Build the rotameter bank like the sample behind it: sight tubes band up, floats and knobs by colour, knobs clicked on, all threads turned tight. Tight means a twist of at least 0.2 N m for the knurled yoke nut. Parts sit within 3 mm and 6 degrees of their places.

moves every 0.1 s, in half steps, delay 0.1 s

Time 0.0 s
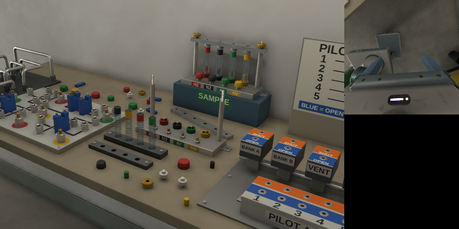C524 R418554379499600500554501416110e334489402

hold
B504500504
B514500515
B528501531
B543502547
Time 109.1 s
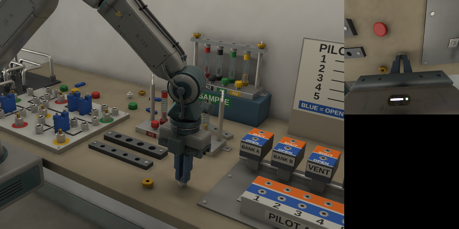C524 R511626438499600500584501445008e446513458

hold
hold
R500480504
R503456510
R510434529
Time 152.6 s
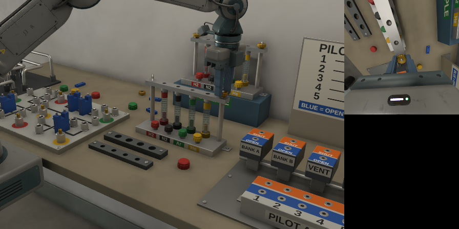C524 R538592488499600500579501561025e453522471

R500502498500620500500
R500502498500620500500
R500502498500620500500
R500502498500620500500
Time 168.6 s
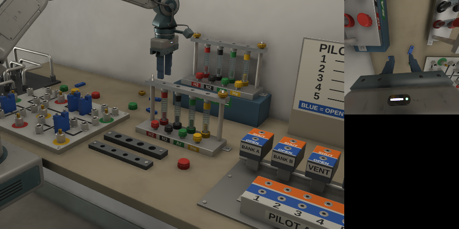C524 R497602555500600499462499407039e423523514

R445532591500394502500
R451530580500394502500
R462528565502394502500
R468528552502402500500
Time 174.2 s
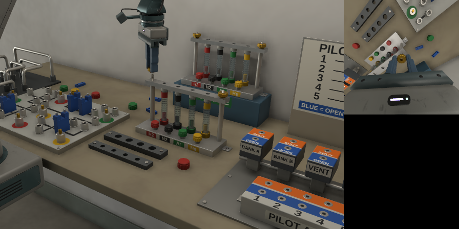C524 R490586519500600499460501592025e422499471

R502518500500490500500
R502524500
R500526500
R500518500
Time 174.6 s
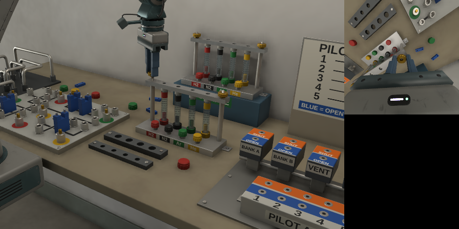C524 R490590519500600499455501589025e423499471

hold
hold
R498502500500536500500
R498502500500572500500
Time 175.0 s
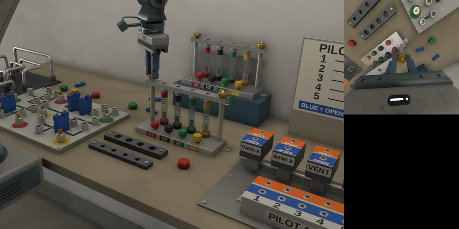C524 R490591519500600499456501590025e424500472

R498502500500602500500
R498502500500614500500
R498502502500622500500e485500524
R498502502500622500500
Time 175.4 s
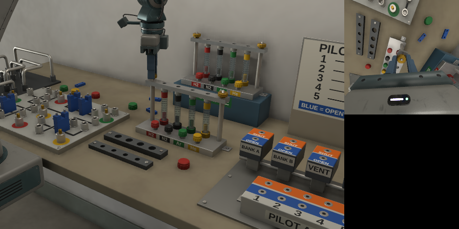C524 R490591519500600499514501599025e422500474

R500502502500622500500
R500502502500622500500
R500502500500624500500
R500502500500624500500
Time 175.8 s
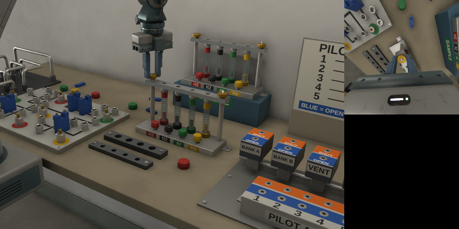C524 R490591520500600499588501547025e420500478

R500502500500624500500
R500502500500624500500
R500502500500622500500
R500502500500622500500
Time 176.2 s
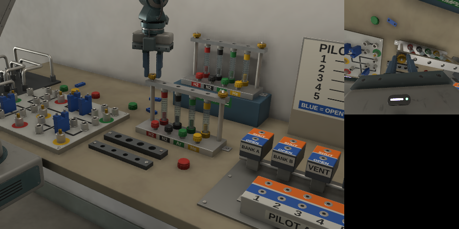C524 R490591520499600499594500465025e418500482

R500502500500624500500
R500502500500624500500
R500502498500624500500
R500502498500622500500
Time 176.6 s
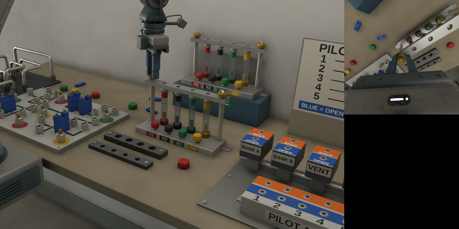C524 R490591520499600499536500407025e416501486

R500502498500622500500e485506528
R500502498500624500500
R500502498500624500500
R500502498500624500500
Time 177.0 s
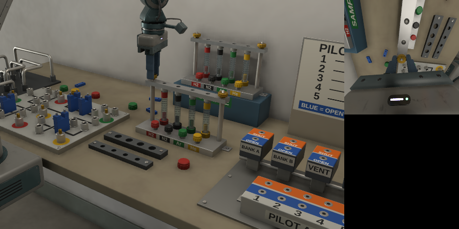C524 R490591519499600500454499411025e414502490

R498502498500622500500
R498502498500622500500
R498502498500624500500
R498502498500624500500
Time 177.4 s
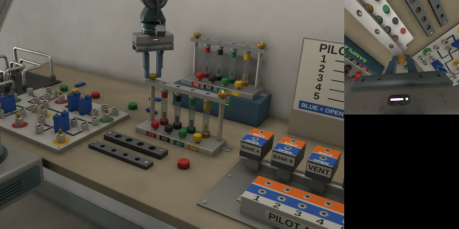C524 R490591519499600500403499475025e411503495

R498502498500624500500
R498502498498622500500e483522542
R498502498498622500500
R498502498500622500500
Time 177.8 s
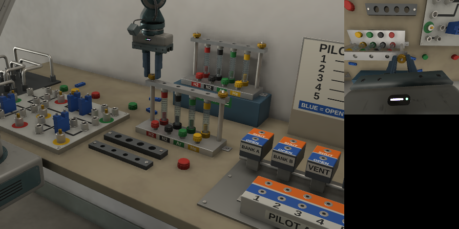C524 R490591519500600500417500555025e408506502

R498502500500612500500
R498502498500596500500e487530546
R498502498500558500500
R498502498498524500500
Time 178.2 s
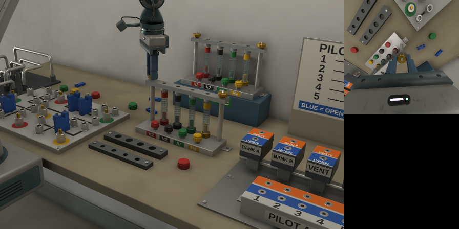C524 R490591520500600500474500596025e405511510

hold
hold
R500502498500502502510
hold
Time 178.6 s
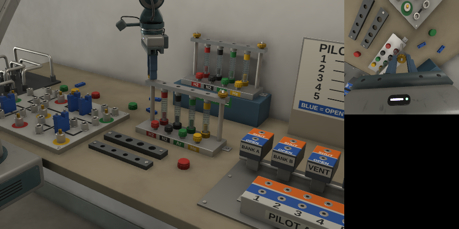C524 R490591520500600500478500598025e404513512

hold
R498500500
R498500500498494500500
R500498500500464500500
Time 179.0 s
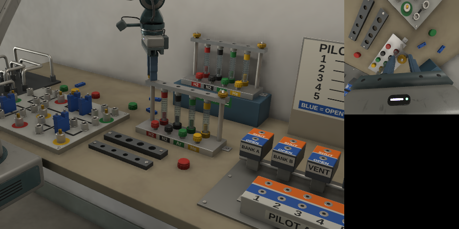C524 R490591519500600500479500598035e405513512

R502498500500430500500
R502498500500402500500
R502500500500388500500
R500500500500380500500
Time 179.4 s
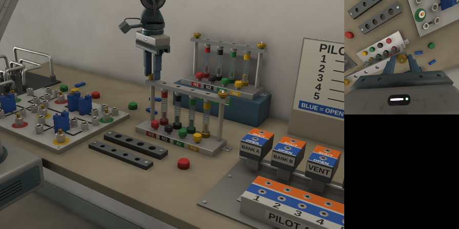C524 R490591519499600500433500575035e406510508

R500498498502378500500
R500498500500378500500
R500500500500380500500
R500502502500380500500
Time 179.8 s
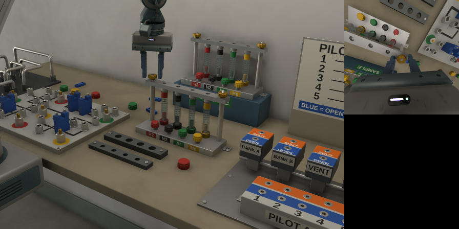C524 R490591519499600500401499510035e409505500

R502500500500380500500
R502498500500378500500
R500498500500378500500
R500500500500380500500e510494481
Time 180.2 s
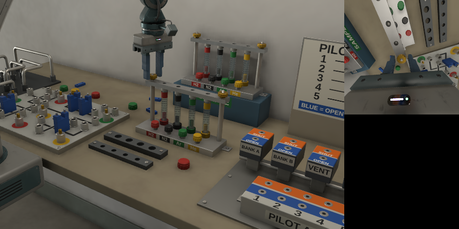C524 R490591519499600499433499425035e412503493

R500500500500380500500
R500500502500380500500
R500500502500378500500
R500500500500378500500
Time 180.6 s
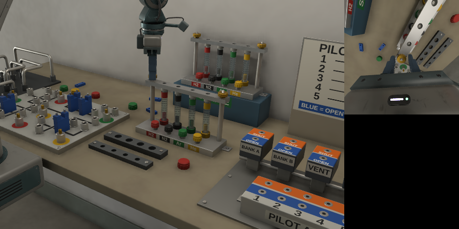C524 R490591519499600499500499400035e414501489

R500500500500380500500
R500500500500380500500
R500500500500380500500
R498500500498378500500
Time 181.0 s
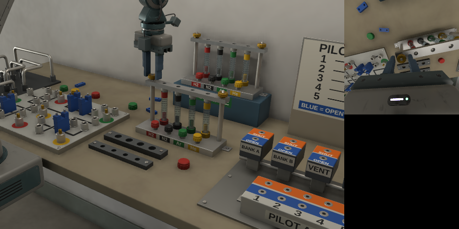C524 R490591519499600499575500433035e417501484

R498500500498378500500
R498500500500378500500
R500498500500380500500
R500498498500380500500
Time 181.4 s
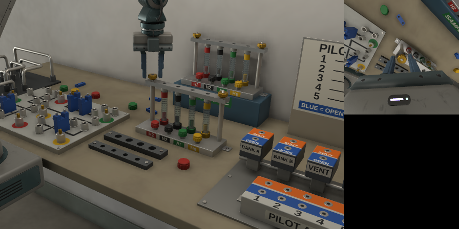C524 R490591520500600499598501522035e419500481

R500500500500380500500
R500502500500378500500
R500500500500378500500
R500500500500380500500
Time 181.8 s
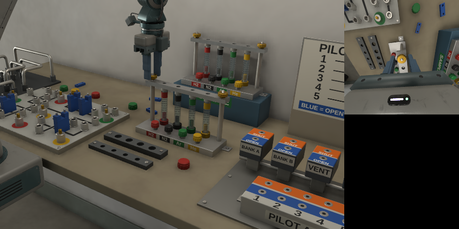C524 R490591519500600499558501582035e421500477

R500500498500382500500
R500500498500390500500e505500489
R500500500500406500500
R500500502500444500500
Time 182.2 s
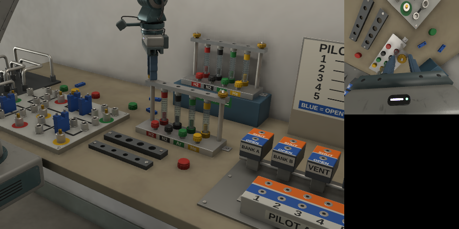C524 R490591519500600499472501596035e423500473

R500500500500478500464
hold
hold
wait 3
R498500500500534500500
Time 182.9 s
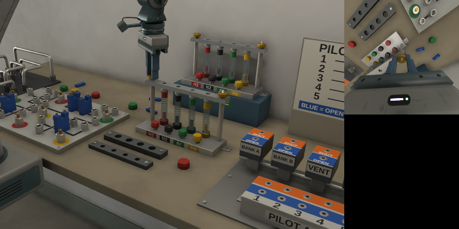C524 R490591519500600499456501590025e423500473

R498500500500572500500
R500500500500602500500
R500500500500614500500
R500500500500620500500
